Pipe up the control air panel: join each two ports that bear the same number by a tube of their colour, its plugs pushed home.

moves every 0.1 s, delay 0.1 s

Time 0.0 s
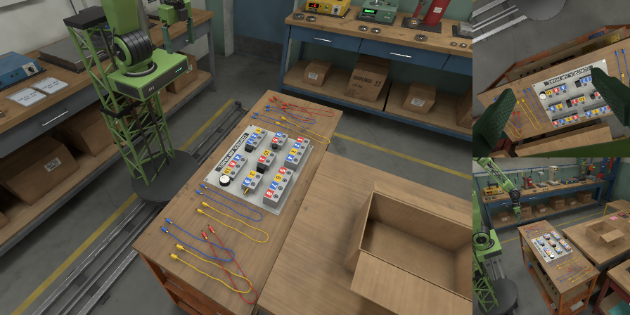C546 R446599491500600500558500581104e387446535

hold
B500503496
B500512485
B500524470
B499535455
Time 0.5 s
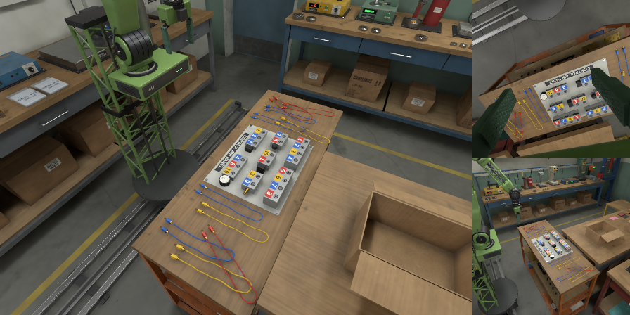C546 R445599492500600500561500579104e387446536

B498544443
B496551435
B493556430
B490557428
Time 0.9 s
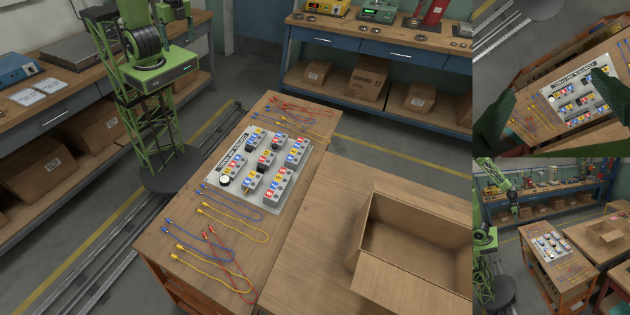C546 R443599496500600501574500567104e394446549

B487554430
B486548435
B486541444
B487531455
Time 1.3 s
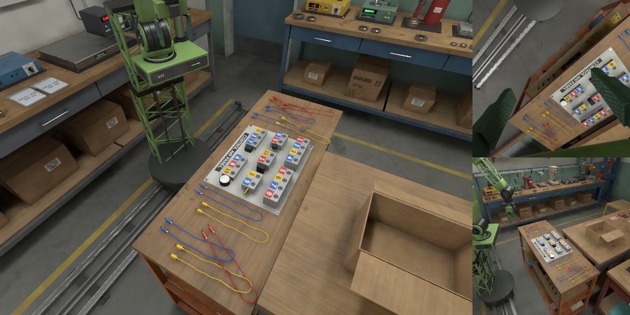C546 R439598505500600500586500551104e401446566

B490521469
B495510484
hold
hold
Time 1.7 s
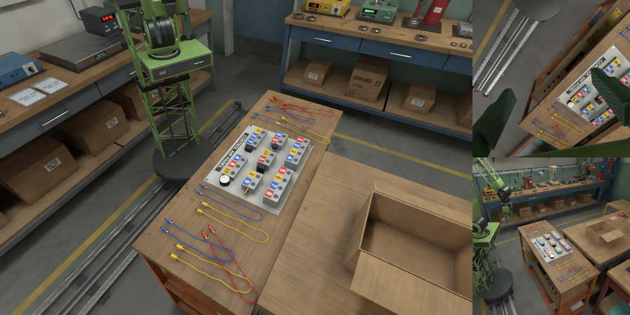C546 R436599509500600500590500544104e405446575

hold
hold
hold
R501501498500500500460
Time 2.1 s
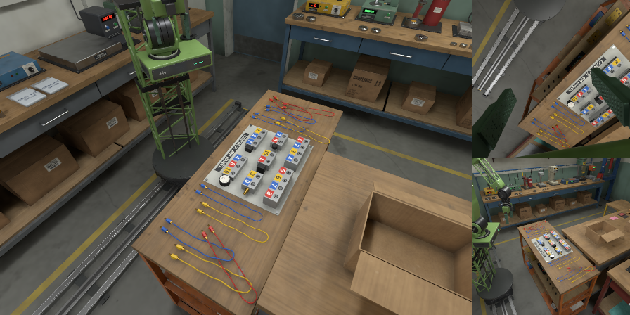C546 R436599508500600500590500544104e404446574

R505503487501500500500
R509506475502499501500
R511513468506498504500
R512517467509497506500
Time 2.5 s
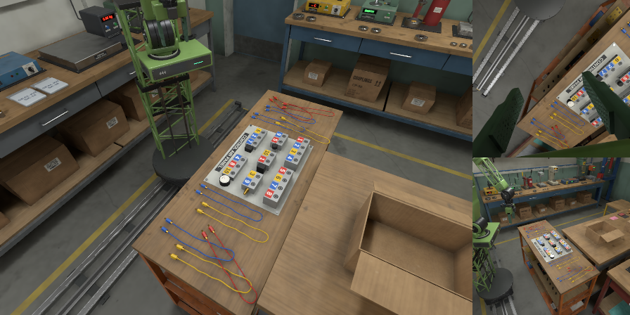C546 R439600501498600503589500545073e408447567

R512520466511497506500
R511522468511497506500
R511523469511497506500
R511524468511496506500
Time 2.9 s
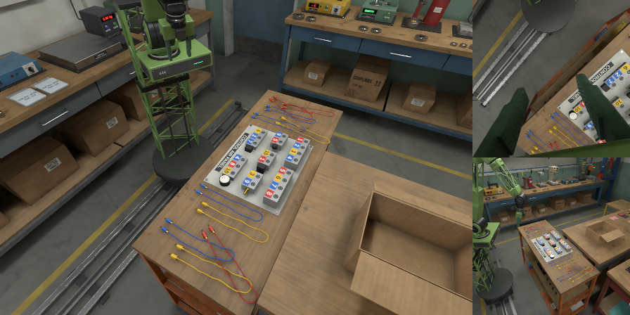C546 R444609487488597519587501549064e421453540

R511525467511496506500
R511526468511496506500
R512528467511496506500
R511529466511496507500
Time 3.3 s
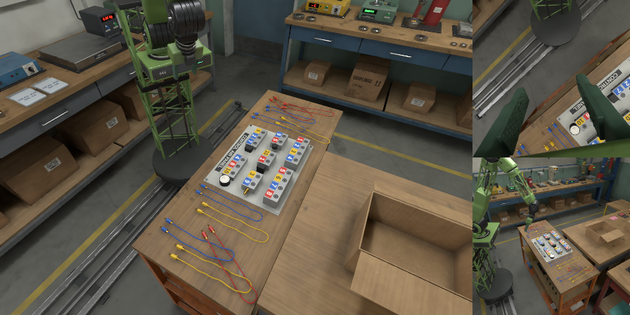C546 R449620473478591534584500554064e434465513

R511530465510496507500
R512531465510496506500
R512531464510497506500
R512533462510496506500
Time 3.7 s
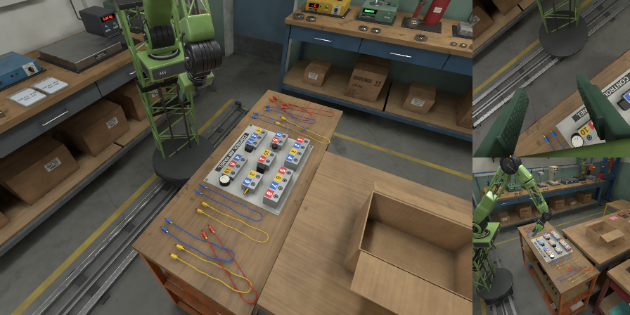C546 R455633458466582546581500559064e447482488

R513535461509496506500
R514535460509496506500
R514535458508496506500
R514536457508497506500
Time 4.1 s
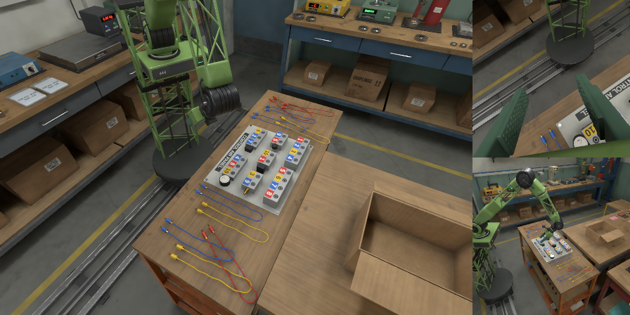C546 R461648441456571555577498563064e458505467

R515536456507497506500
R515536455506497505500
R516535454505497505500
R516534453504497505500
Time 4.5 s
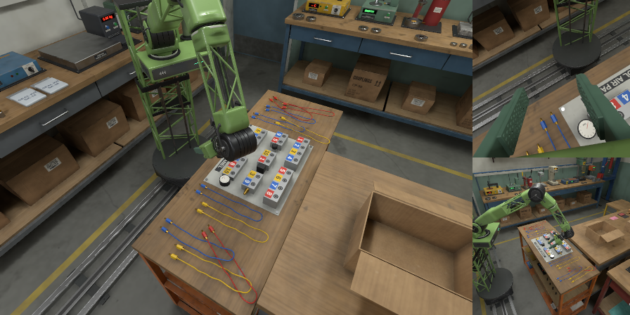C546 R468664421448561560575498566064e467532450

R516533453503497504500
R514527457502498503500
R512520463
R509513475500500501500
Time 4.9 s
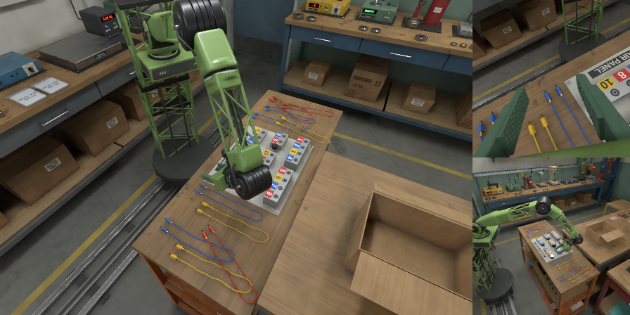C546 R475677402443555561573499569064e473559439

R504505489
hold
hold
hold
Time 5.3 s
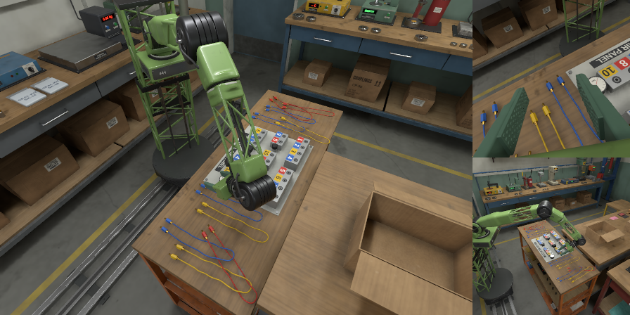C546 R477679398443554561573500569064e474568436

R497511504500500500462
R494522509
R492533513
R491538516
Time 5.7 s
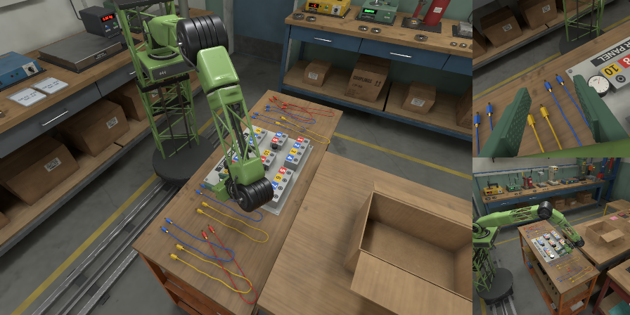C546 R475685400442554561573500569051e474570436

R490541517
R490540516499499500500
R491534515
R494526512
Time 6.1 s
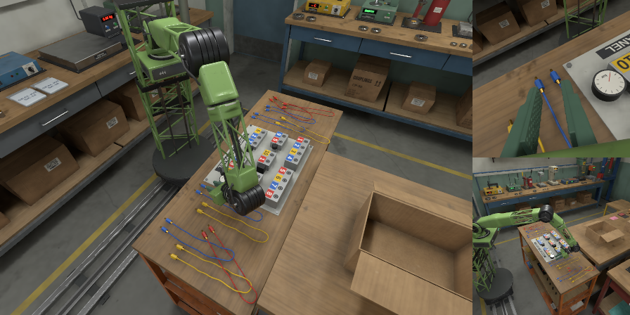C546 R471703407442554561572500569026e475577434

R496515506
hold
R500500500
hold
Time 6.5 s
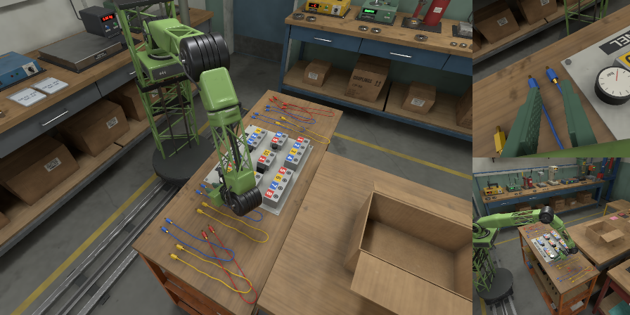C546 R469708410442555560572500569026e475581433

hold
R500499500
hold
R500499499
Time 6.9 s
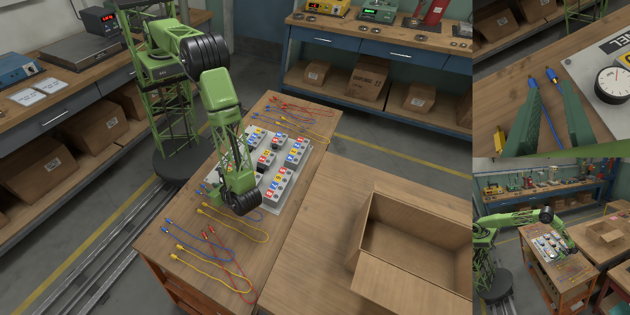C546 R469708410442555560572500569026e475581433

hold
hold
hold
R493501507499498499496
R486503514498496498500
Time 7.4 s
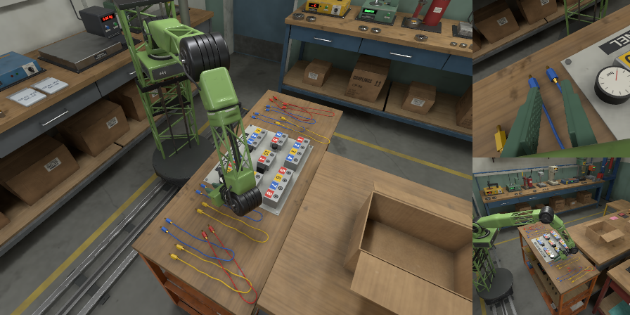C546 R469708409442555560572500569026e475580433

R483505516497495497500
R484510515497495497500
R487513512498496497500
R491515508499497498500
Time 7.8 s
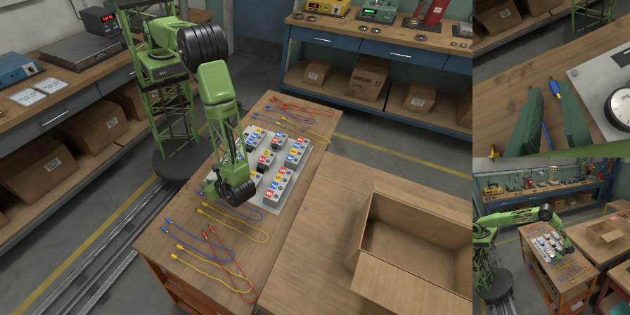C546 R462710416440559554567500574022e474574434

R495514504
R498512502
hold
R500502500
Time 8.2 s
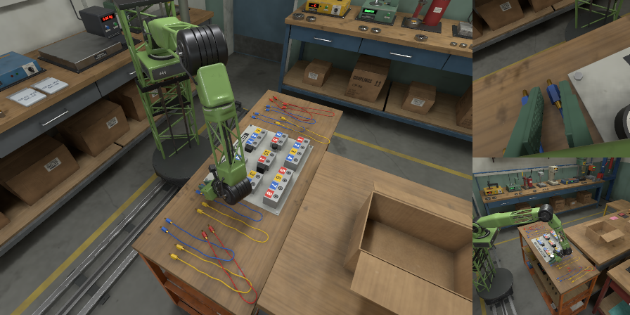C546 R460716418440560552565500576022e474576433

R500500500499500500478
hold
R500500500500500500500
R500500500
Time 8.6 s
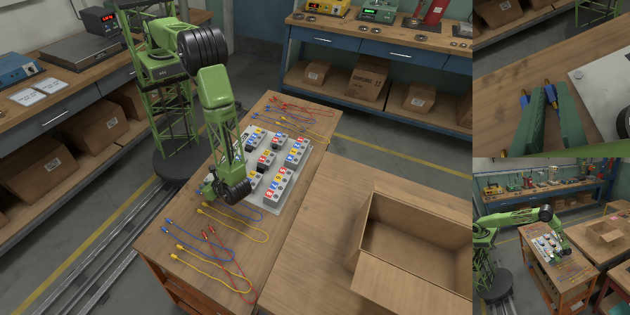C546 R460717418440561552565500576015e474576433

hold
hold
hold
hold
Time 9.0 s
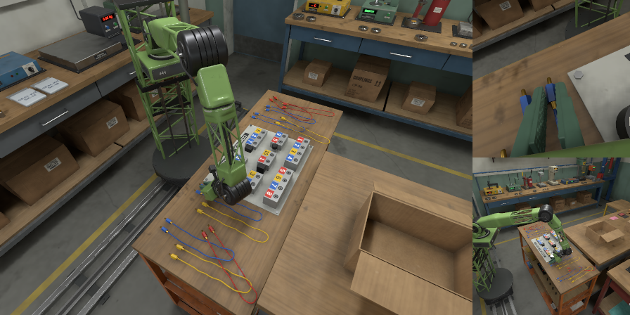C546 R460717418440561552565500576013e474576433

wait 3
R500501500
hold
hold
R501485500
R502471499498500499500
R503468498491499494500
R505474497485499489500
R507475496482499486500
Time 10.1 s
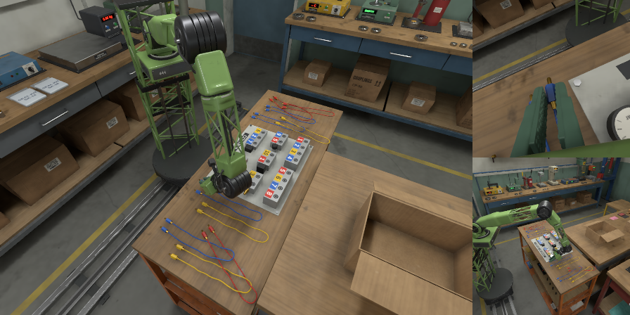C546 R460708418442566548565502576013e473565437

R509475495481499485500
R513476495482498484500
R518477495482498484500
R524481495482498484500
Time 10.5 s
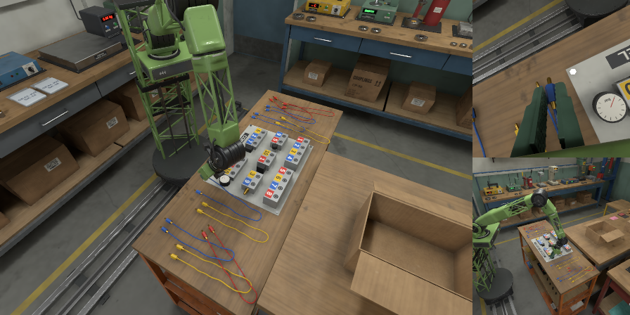C546 R465697416458587526564508576013e468539446

R530486495483498483500
R535491495484497483500
R537494496484497482500
R539496497484498481500
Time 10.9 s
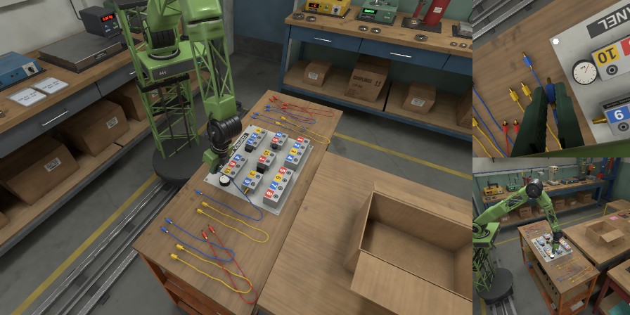C546 R477691414481598502564511576013e467524456

R540498497485498481500
R540500497486498480500
R541502497487498480500
R541505498488498479500
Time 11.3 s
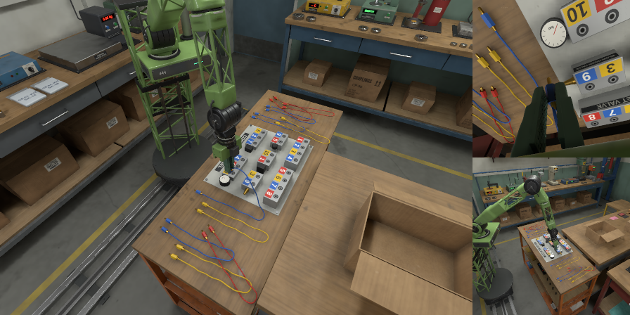C546 R494689413510597480565509576013e469519460

R541509499489499479500
R537516499491500479500
R531521499493500482500
R520527499496500489500
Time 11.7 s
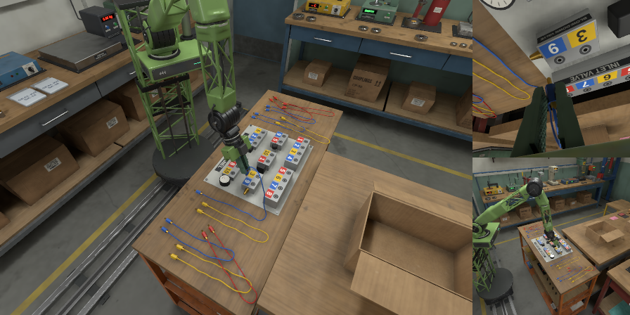C546 R511692413538586466565501576013e473526458

R510527500498500496500
R504517500
hold
hold
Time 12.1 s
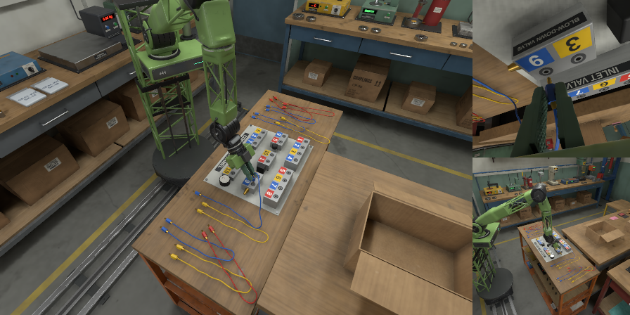C546 R517702412547580463565497576013e478537453

hold
hold
hold
R499502499
R499504499
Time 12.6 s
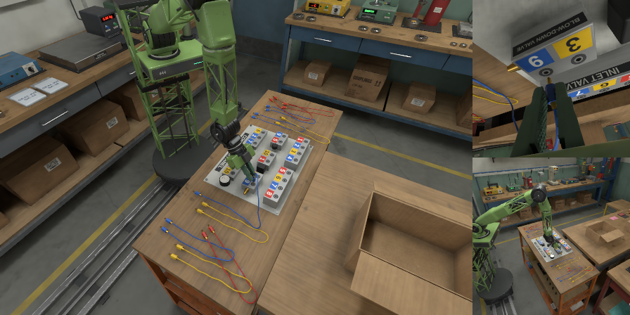C546 R517702412546580463565497576013e478537453

R499505498499499500500
R500505499
R500506500
R500506500
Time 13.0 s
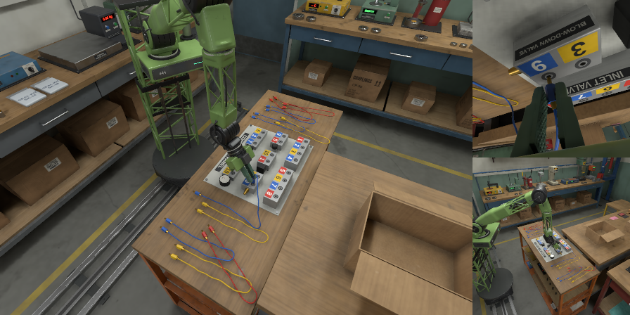C546 R517704412547580462565498576013e478539451

R500506500
R500507500
R500509500
R500510500
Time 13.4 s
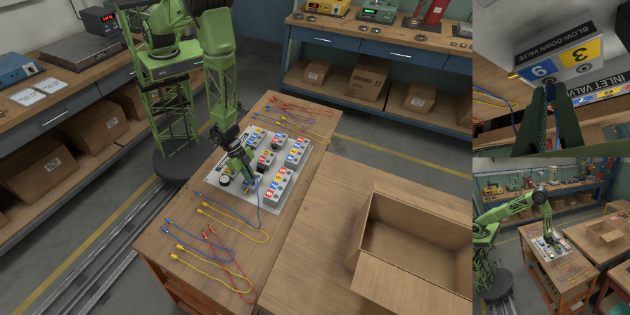C546 R517706412547579462565498576013e478541451

R500511500
R500513500
R500515500
R500517500
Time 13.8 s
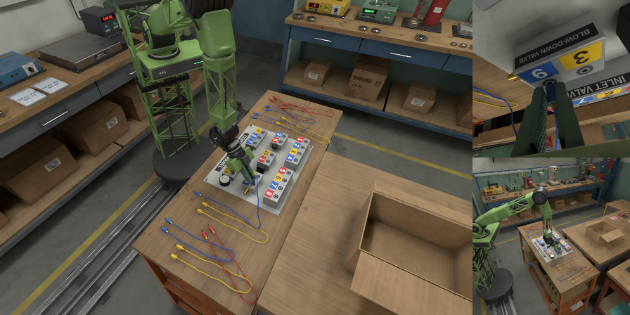C546 R517706412548578461565498576013e479542450

R501501499500500500500
hold
hold
hold
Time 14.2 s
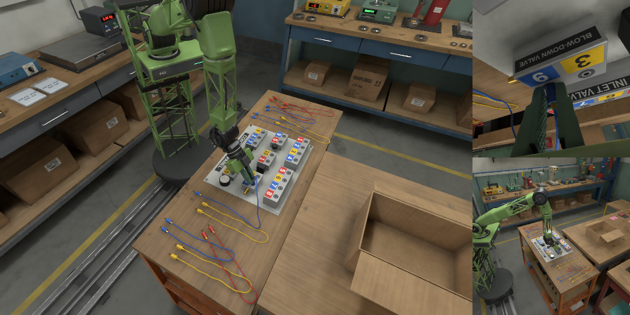C546 R517708412548579461565498576013e479543450

hold
hold
R501495499
R501494499
hold
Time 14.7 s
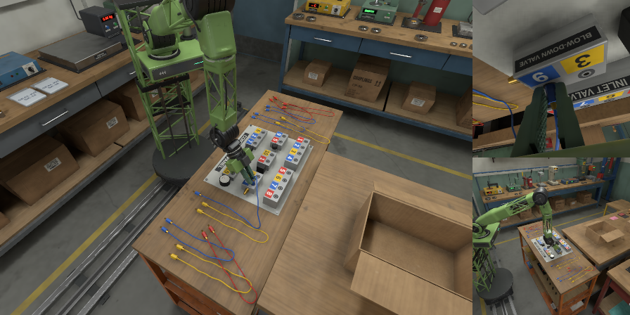C546 R517708412548579461565498576013e479543450

hold
hold
R500500500500500500500
hold
hold
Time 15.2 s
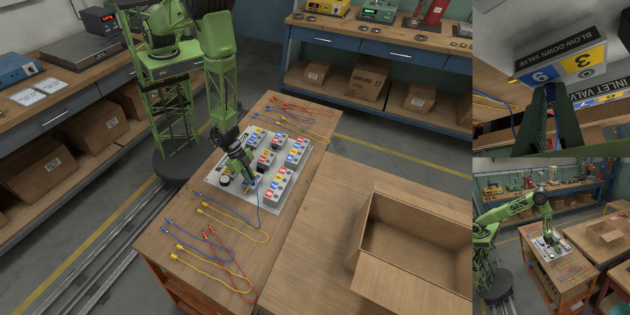C546 R517708412547579462565499576013e479543450

hold
R500500500500500500513
hold
hold
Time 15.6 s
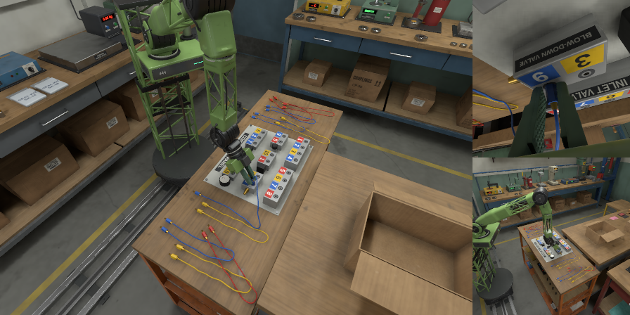C546 R517708412547579462565499576021e479543450

hold
R498495502500500499500
R493482506499500499500
R488472509500499503500
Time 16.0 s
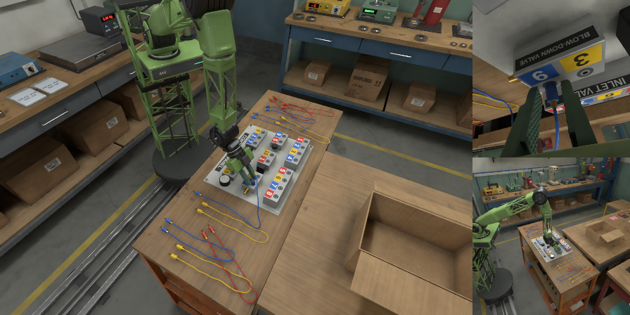C546 R516706413548579462564498576026e479542450

R486471510503496512500
R486474510505494520500
R488473509507493522500
R489470507508493522500
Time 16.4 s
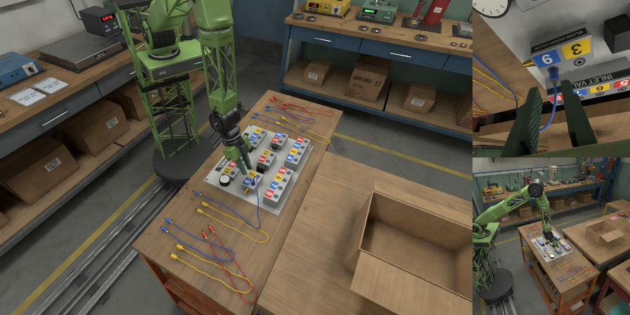C546 R510694417533588467559507580026e476527458

R486468503509493522500
R483470499512494521500
R476476494514496519500
R471484491516497517500
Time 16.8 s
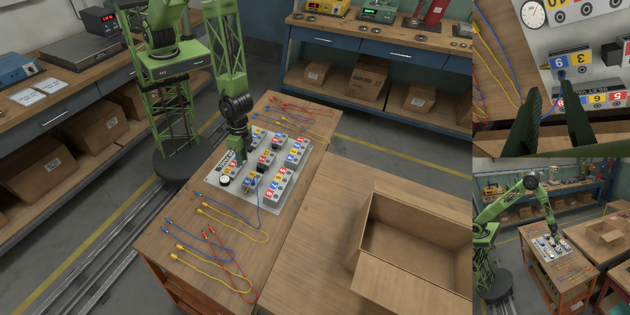C546 R503681417507598483548512587026e474514468

R469491490518498515500
R474495492516499512500
R487499496
R496500499502500502500
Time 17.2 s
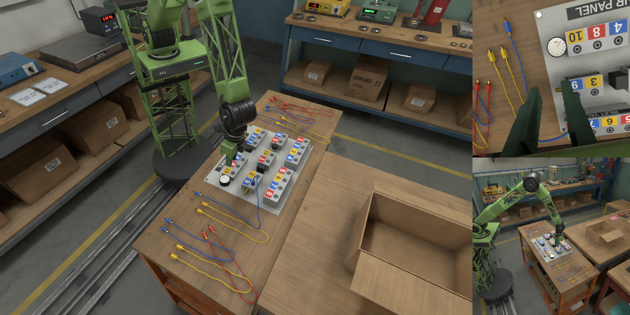C546 R492677413488599505544501590026e470516464

hold
hold
hold
hold
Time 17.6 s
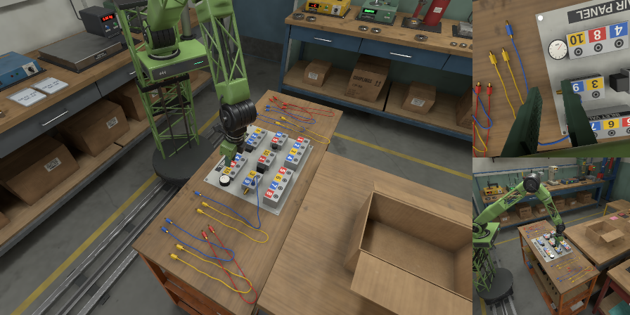C546 R492677414487599506544501590026e469516463

B500500504
B501499509
B501498509
hold
hold
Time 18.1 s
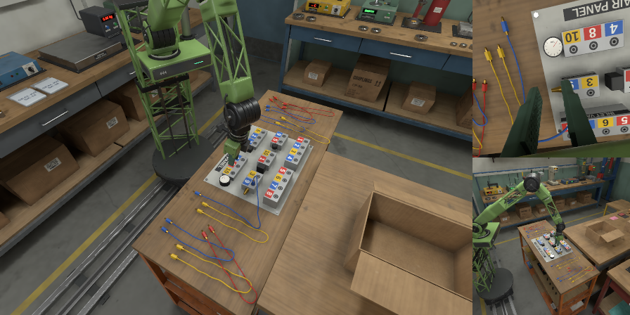C546 R495677415487599505542501591026e472516464

hold
hold
hold
R488503493501500501500
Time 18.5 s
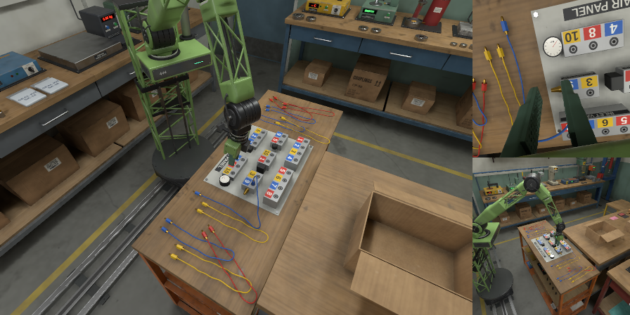C546 R495677415487599505542501591026e472516464

R474507485502500503500
R464511481507501510500
R462514483512501518500
R466521486513501522500
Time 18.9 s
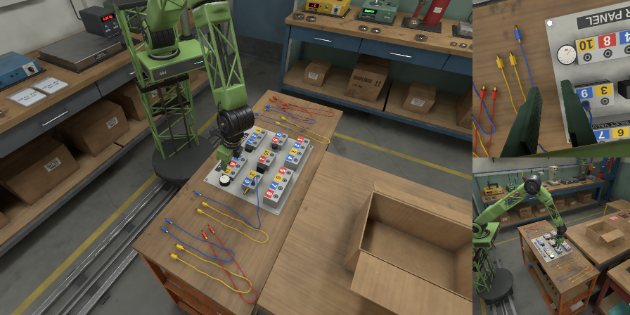C546 R485680410480598510543499590026e468521458

R470526489513500523500
R476529493512499523500
R481531495512499523500
R485531497511498524500
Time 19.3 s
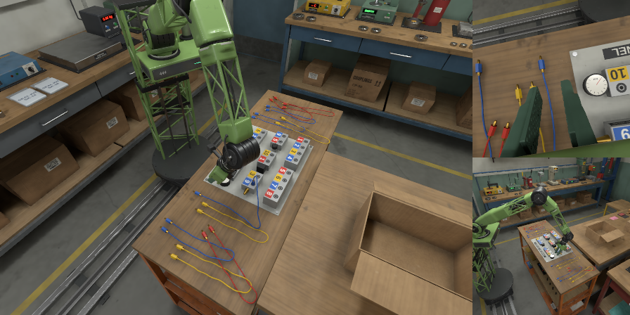C546 R472690404451583527544497590026e473543446

R488531497509498524500
R492531498506498519500
R494529499504499512500
R496518499
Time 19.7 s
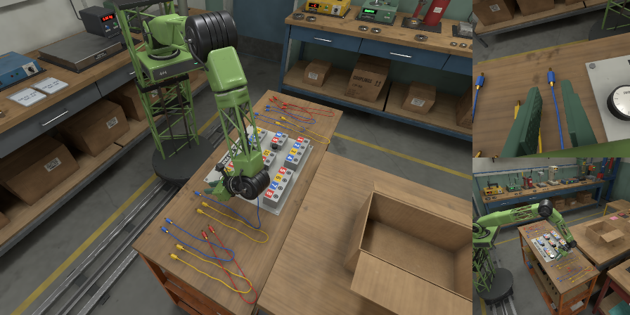C546 R467703403427559535543499590026e481571438

hold
hold
hold
hold
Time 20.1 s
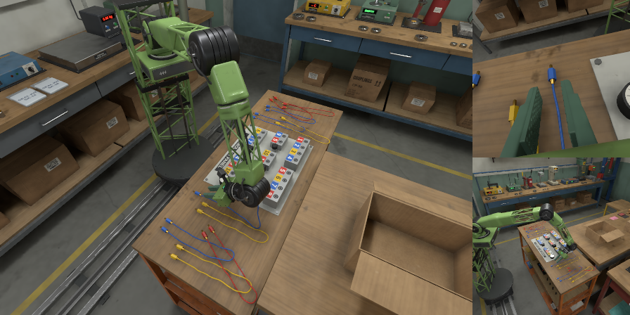C546 R466708403424555536543500590026e482578437

hold
R491501505500501500500
R482503509500503500500
R477505511500503500500
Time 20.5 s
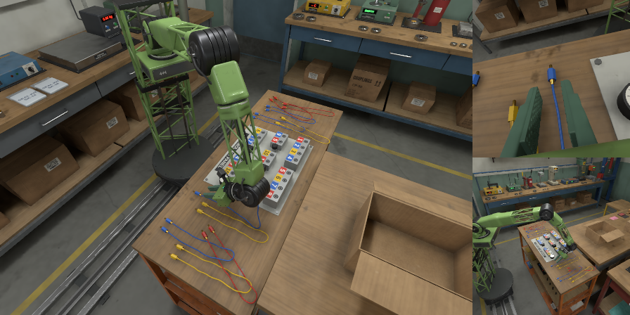C546 R465708403425555536543500590026e481577437

R479509511500503500500
R484512509500503500500
R489514505
R494514503
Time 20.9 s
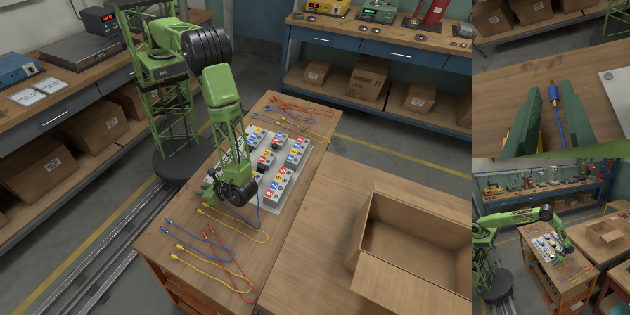C546 R456712408426555540547500588026e476577434

R497512502
R499507501
hold
hold
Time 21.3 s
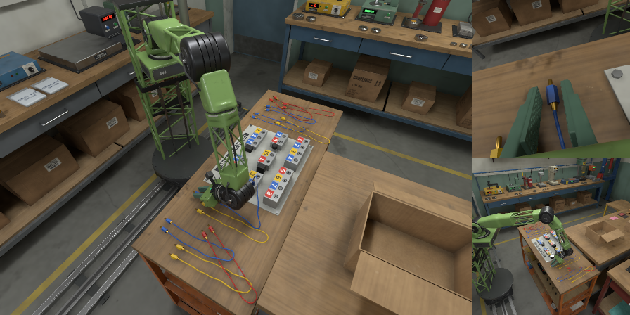C546 R454717408426555540548500588026e476580433

R500500500499500500474
hold
hold
hold
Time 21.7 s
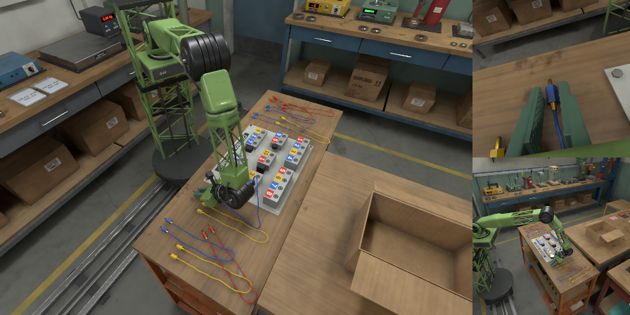C546 R454717409426555539548501588015e476580433

hold
hold
hold
hold
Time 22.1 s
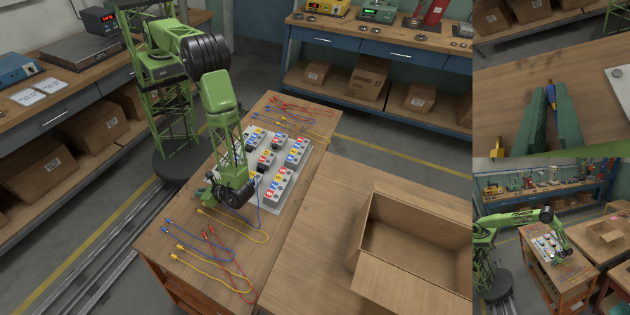C546 R454717409426555539548500588013e476580433

R501484501
R503468502499500498500
R508461504494499493500
R512462506490498488500
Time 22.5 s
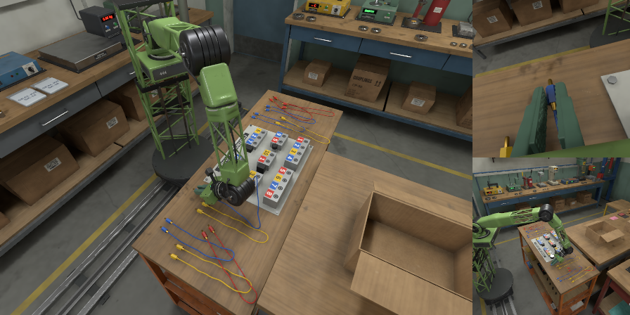C546 R455710409427556539547501588013e475573435

R520464511489497485500
R528467519488495484500
R538476526488494483500
R544485531490493483500
